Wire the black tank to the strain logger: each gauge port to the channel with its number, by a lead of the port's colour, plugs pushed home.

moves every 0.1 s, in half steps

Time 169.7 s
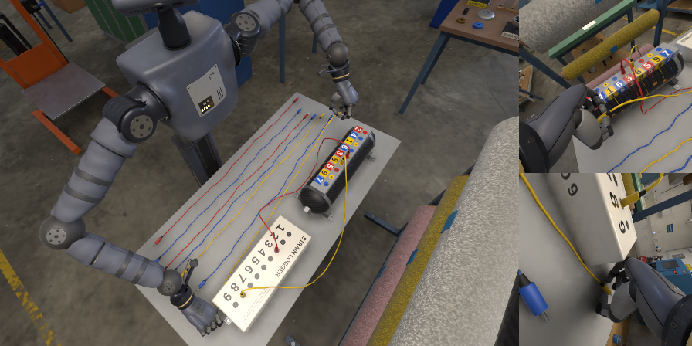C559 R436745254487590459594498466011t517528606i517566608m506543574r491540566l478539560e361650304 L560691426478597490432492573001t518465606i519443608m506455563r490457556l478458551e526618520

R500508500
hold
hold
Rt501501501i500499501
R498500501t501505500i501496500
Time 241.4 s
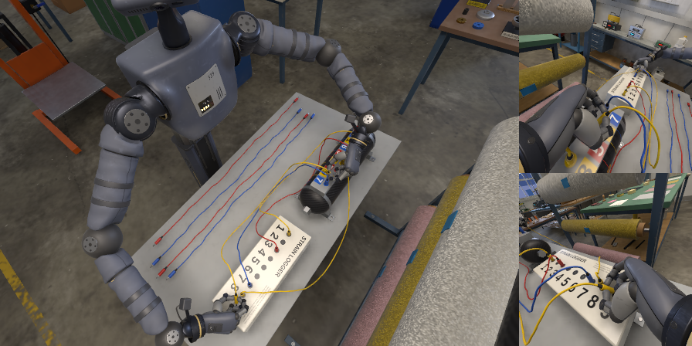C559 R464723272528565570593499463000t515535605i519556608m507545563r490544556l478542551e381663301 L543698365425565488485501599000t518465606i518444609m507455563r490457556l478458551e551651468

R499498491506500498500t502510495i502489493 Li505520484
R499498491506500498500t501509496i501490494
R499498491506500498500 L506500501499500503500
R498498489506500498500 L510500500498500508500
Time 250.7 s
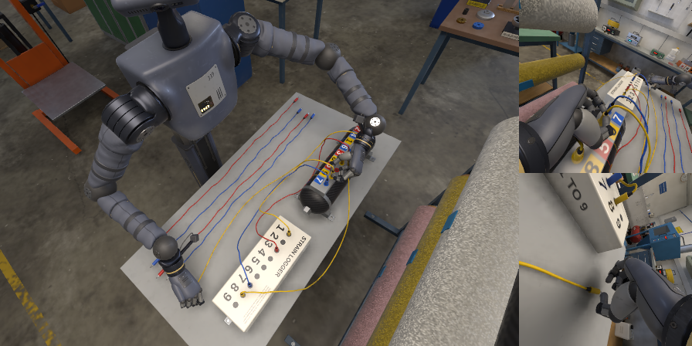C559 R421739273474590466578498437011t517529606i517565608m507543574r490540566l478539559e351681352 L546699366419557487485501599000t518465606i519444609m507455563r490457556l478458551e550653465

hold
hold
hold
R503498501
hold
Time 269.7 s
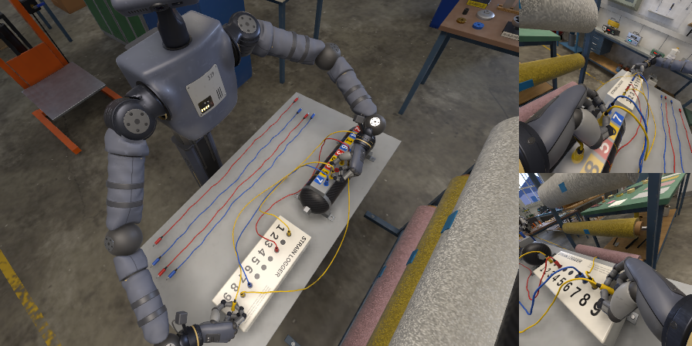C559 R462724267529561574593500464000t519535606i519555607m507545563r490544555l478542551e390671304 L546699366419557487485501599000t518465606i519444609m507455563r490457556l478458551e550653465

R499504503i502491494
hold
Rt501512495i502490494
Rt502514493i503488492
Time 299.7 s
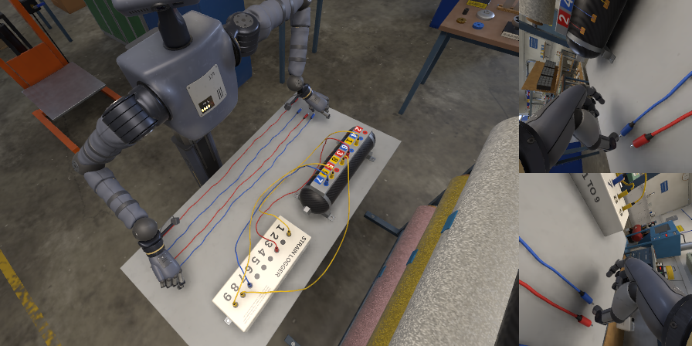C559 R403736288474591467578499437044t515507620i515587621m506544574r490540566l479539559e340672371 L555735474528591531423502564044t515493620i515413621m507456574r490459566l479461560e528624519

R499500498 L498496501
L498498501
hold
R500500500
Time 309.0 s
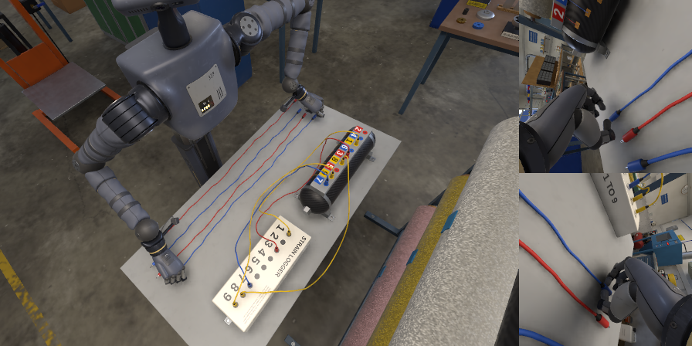C559 R402745291478590464583498444001t518534606i518557608m506544568r490541560l479540555e340671373 L549738476526591533420501560010t517471606i518435608m506457574r490460566l478461559e530626517

hold
L500500500
hold
hold
L505488497t499508502i499492500
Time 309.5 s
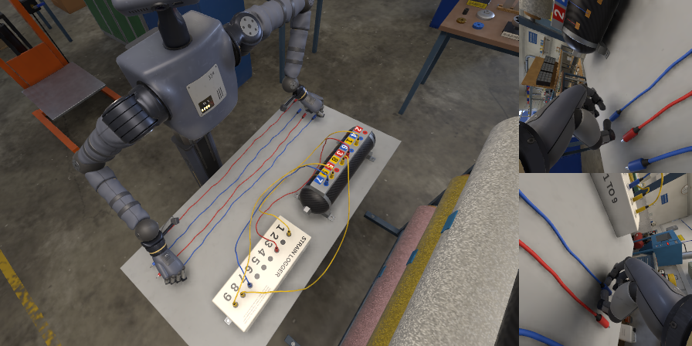C559 R402745291478590464583498444001t518534606i518557608m506544568r490541560l479540555e340671373 L549738476526591533421501561010t517471606i518435608m506457574r490460566l478461559e529626517

L510476493502502499500t498515504i498484503
L517472489501504497500t497517511i498480513
L520476484499506498500t498515512
L515496487i499492508
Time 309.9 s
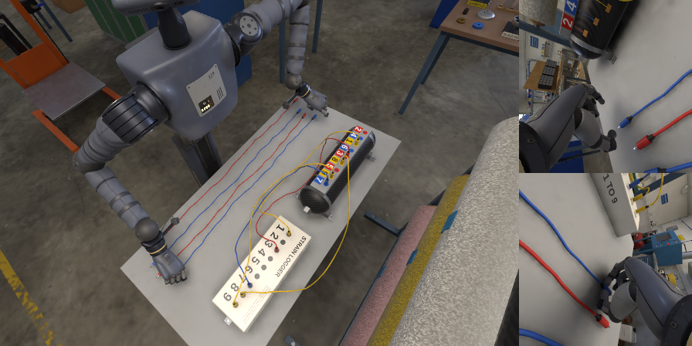C559 R402745291478590464583498444002t518534606i518557608m506544568r490541560l479540555e340671373 L553733474529590532423502563040t514491618i515414620m506457574r490460566l478461559e527623519

L508516494500502500500t498504504
L503516498t500502501
L502506499
hold
Lt501500500
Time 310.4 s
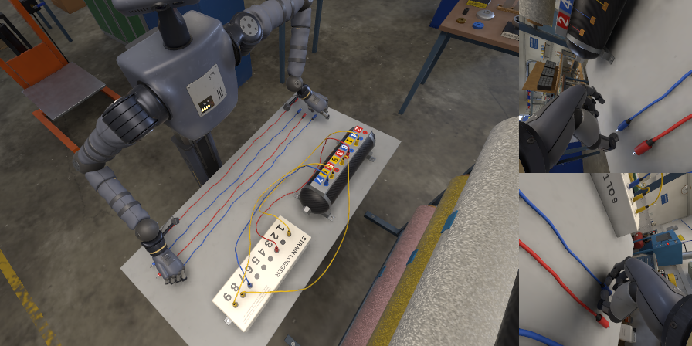C559 R402745291478590464583498444002t518534606i518557608m506544568r490541560l479540555e340671373 L554735473529590532423502564044t514494620i515412621m506457574r490460566l478461559e529625518

hold
hold
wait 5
L493514493500502500500
L488528486
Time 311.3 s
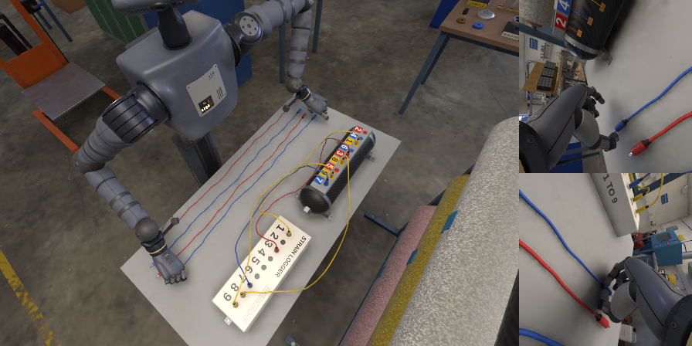C559 R402745291478590464583498444002t518534606i518557608m506544568r490541560l479540555e340671373 L553737472529591531423502564044t515493621i515412621m506457574r490460566l478461559e529626517

L492526488
L498518497
L497514499
Rt500502499 L500510500
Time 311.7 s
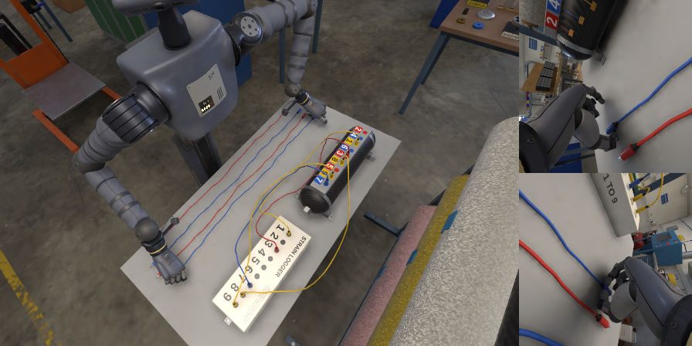C559 R402745291478590464583498444002t518534606i518557608m506544568r490541560l479540555e340671373 L552741471529590531424502564044t515494620i515412621m506457574r490460566l478461559e532630514

Rt500501500 L507506495
L513504491
L518502488
L518502488498500501500
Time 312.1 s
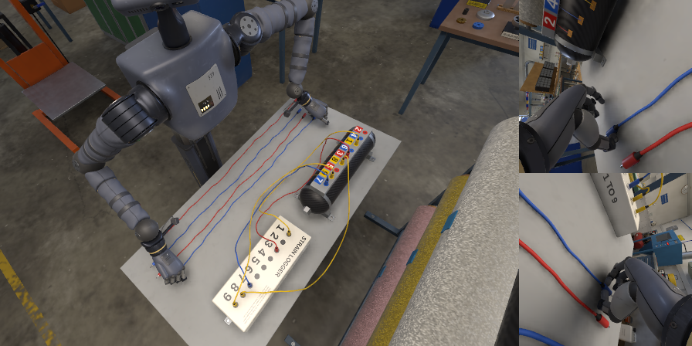C559 R402745291478590464583498444002t517534606i518557607m506544568r490541560l479540555e340671373 L554742469528591532423501564045t513494620i515412621m506457574r490460566l478461559e533631513

Rt500503499i500497499 Lt501499499
Rm500500499r499501499l500501499 Lt502499499
Ri501496498m500500498 L502502499
Rt501504499r500501498l500501499 Lt501499500
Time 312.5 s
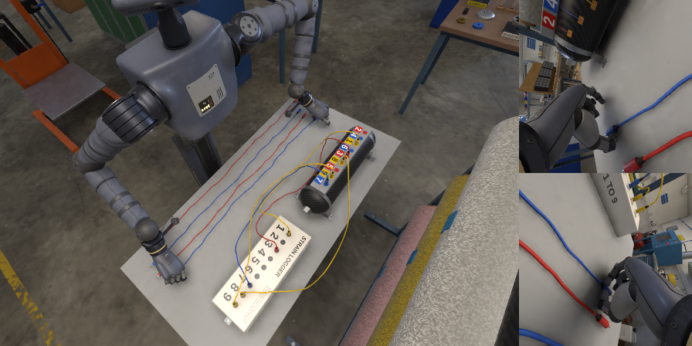C559 R402745291478590464583498444001t517534606i519557608m506544567r490542559l478541554e340671373 L555742469528591531423501564044t513494620i515412621m506457574r490460566l478461559e533631513

Rt501503499l500500499
hold
R500502500t500503499
L500500500499502498500t502498498i500504494
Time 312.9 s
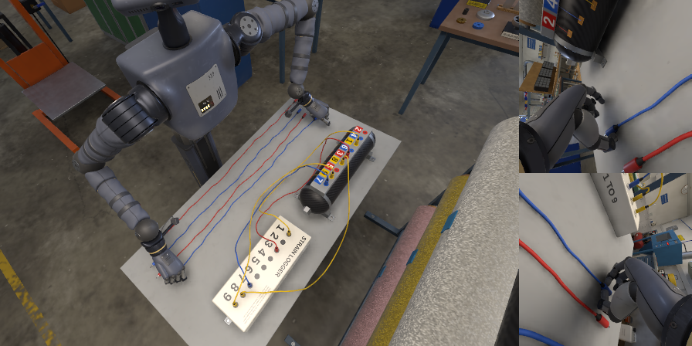C559 R402745291478590464583498444001t518534606i519557607m506544566r490542558l478541553e340671373 L555742468528591531423501564044t513494620i515412621m506457574r490460566l478461559e533631513

Rm500501499 L491500504499508498500t503490490i502512486
L482500510500514500500t503488487i502511487
L485500510500510500500t501490489i501510492
L493502507500504500500t501492495i501509498
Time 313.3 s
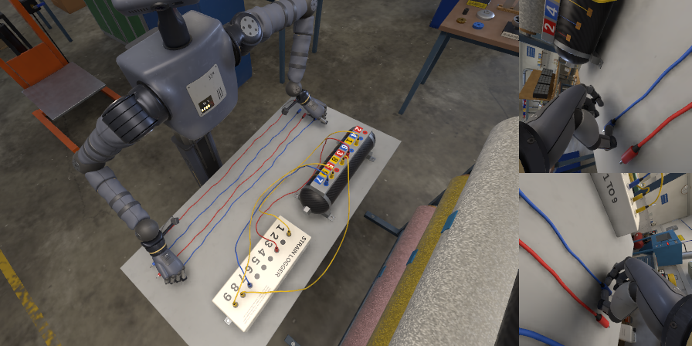C559 R402745291478590464583498444002t517534606i519557607m506545565r490542558l478541553e340671373 L552742470530591529428502570024t516481607i516427607m506457574r490460566l478461559e532630514

L499504506t501490499i500505500
L499506506t501491500i501505500
L498506504t500497500i500500501
L498506504t499504499i500504499
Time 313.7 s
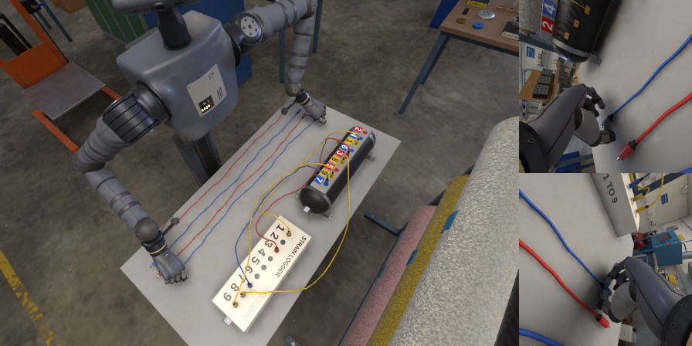C559 R402745291478590464583498444002t517534606i519557607m506545565r490542558l478541553e340671373 L552743471530591529428502570014t517473607i517432608m506457574r490460566l478461559e532630514

L498504504t500501499i501506498m500500498r500499498l501500498
L496500505i500503500m500500501r500500501l500500501
L495500503t501497500l500500501
L495500503t500498500i500502500m500500501r500500501l500500501
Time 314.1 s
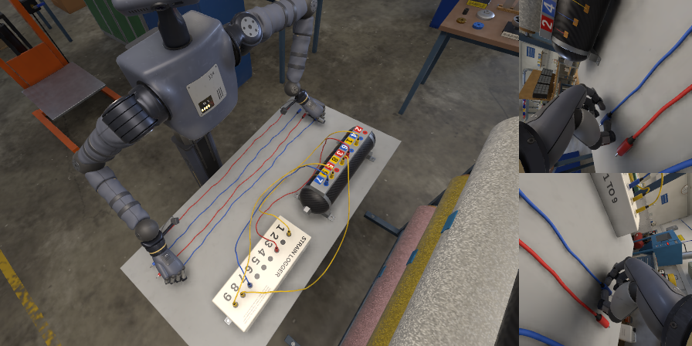C559 R402745291478590464583498444002t517534606i519557607m506545565r490542558l478541553e340671373 L551744472530591529428502570012t517473606i517435608m506457574r490460566l478461560e532630514

L497500502t500493498i501507497m500500498r500500498l500499498
L495500503t500499500i500501500m500499500r499500500l501500500
L495504503t500500501i499497501
L497506502r500500501l500500501
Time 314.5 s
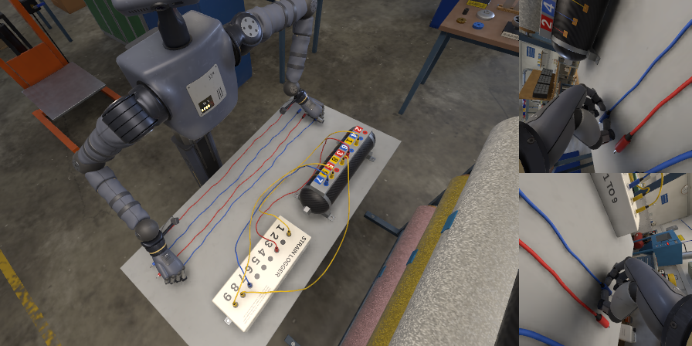C559 R402745291478590464583498444002t517534606i519557607m506545565r490542558l478541553e340671373 L550744473530591529428502570010t517471606i518436607m506456574r490460566l479461559e532630514

L497506502m500500501
L497504502
L498502501
L498502501
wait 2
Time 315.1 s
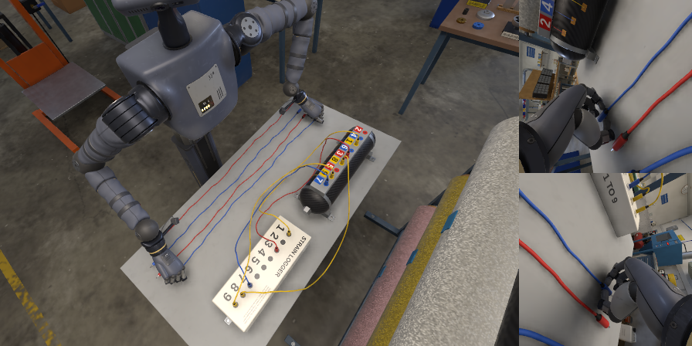C559 R402745291478590464583498444002t517534606i519557607m506545565r490542558l478541553e340671373 L550745473530591529428502570010t517471606i517435607m506456574r490460566l478461559e532631514

L500500500t501495500i501505500
L502500499
hold
Lt500498500i500505500
